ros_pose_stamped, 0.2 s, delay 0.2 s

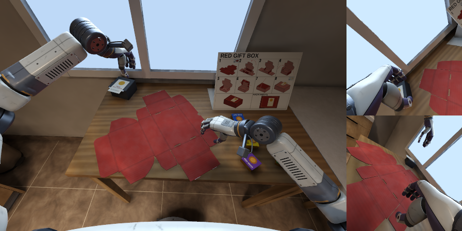R 453 -158 80, 14 18 -97, 60 76 23, 49, tips 16 18 124, 21 81 126, 4 83 125, -12 81 122, -27 83 109. L 671 190 258, 9 -4 -99, -97 23 -10, 49, tips 15 -18 124, 21 -81 126, 4 -83 125, -12 -81 122, -27 -83 109. Base. Head 0 50. Camera 127 0 606, 64 0 -77, 0 -100 0
right_pose: {position: {x: 0.4527, y: -0.1576, z: 0.0798}, orientation: {x: 0.326, y: 0.939, z: 0.107, w: 0.038}}
right_gripper: {position: 0.0492}
right_thumb: {thumb_x: 0.0157, thumb_y: 0.0177, thumb_z: 0.1241}
right_index: {index_x: 0.0209, index_y: 0.0805, index_z: 0.1256}
right_middle: {middle_x: 0.0041, middle_y: 0.0833, middle_z: 0.1254}
right_ring: {ring_x: -0.0124, ring_y: 0.0810, ring_z: 0.1217}
right_little: {little_x: -0.0271, little_y: 0.0828, little_z: 0.1090}
left_pose: {position: {x: 0.6710, y: 0.1900, z: 0.2579}, orientation: {x: -0.617, y: 0.785, z: -0.044, w: 0.026}}
left_gripper: {position: 0.0489}
left_thumb: {thumb_x: 0.0152, thumb_y: -0.0179, thumb_z: 0.1241}
left_index: {index_x: 0.0209, index_y: -0.0805, index_z: 0.1256}
left_middle: {middle_x: 0.0041, middle_y: -0.0831, middle_z: 0.1254}
left_ring: {ring_x: -0.0124, ring_y: -0.0810, ring_z: 0.1216}
left_little: {little_x: -0.0273, little_y: -0.0828, little_z: 0.1090}
base: {forward: 0.0000, left: 0.0000, turn_left: 0.000}
head: {pan: 0.000, tilt: 0.872}

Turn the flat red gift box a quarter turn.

right_pose: {position: {x: 0.4527, y: -0.1574, z: 0.0670}, orientation: {x: 0.326, y: 0.939, z: 0.107, w: 0.038}}
right_gripper: {position: 0.0507}
right_thumb: {thumb_x: 0.0147, thumb_y: 0.0137, thumb_z: 0.1241}
right_index: {index_x: 0.0209, index_y: 0.0795, index_z: 0.1256}
right_middle: {middle_x: 0.0041, middle_y: 0.0803, middle_z: 0.1254}
right_ring: {ring_x: -0.0124, ring_y: 0.0799, ring_z: 0.1217}
right_little: {little_x: -0.0272, little_y: 0.0823, little_z: 0.1090}
left_pose: {position: {x: 0.7033, y: 0.1760, z: 0.1597}, orientation: {x: -0.563, y: 0.822, z: -0.070, w: 0.040}}
left_gripper: {position: 0.0506}
left_thumb: {thumb_x: 0.0152, thumb_y: -0.0139, thumb_z: 0.1241}
left_index: {index_x: 0.0209, index_y: -0.0795, index_z: 0.1256}
left_middle: {middle_x: 0.0041, middle_y: -0.0802, middle_z: 0.1254}
left_ring: {ring_x: -0.0124, ring_y: -0.0801, ring_z: 0.1216}
left_little: {little_x: -0.0274, little_y: -0.0823, little_z: 0.1090}
base: {forward: -0.0001, left: 0.0000, turn_left: 0.000}
